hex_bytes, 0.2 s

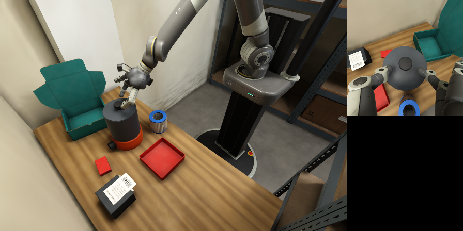R -228 520 607, -61 77 -19, -29 0 96, 64, tips 0 -45 176, 30 123 159, 0 42 178, -30 123 159. Base. Camera 811, 0 72 70, 100 -1 0

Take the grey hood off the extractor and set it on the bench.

80180B9157F68017F9937800800800800800800800800800800800800800800800
